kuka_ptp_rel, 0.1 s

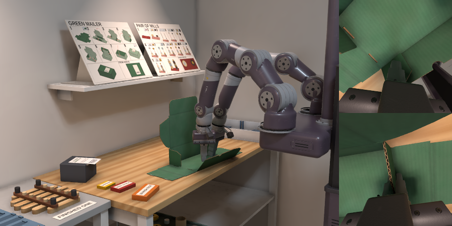R joints -9 52 22 84 -12 10 21, 522 -122 17, 21 0 -98, -1 -100 0, 6. L joints -15 42 23 96 12 16 -46, 441 70 52, 5 -7 -100, -77 -64 1, 0. Torso joints 790. Base. Camera -542 1563 574, 61 -77 -18, -79 -62 0

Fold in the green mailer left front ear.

R: PTP_REL {A1 -0.01, A2 -0.03, A3 0.02, A4 0.02, A5 -0.04, A6 -0.02, A7 0.05}
R: GRIP(0.0)
L: PTP_REL {A1 -0.33, A2 -0.21, A3 0.02, A4 0.00, A5 -1.71, A6 0.56, A7 -2.43}
L: GRIP(0.4)
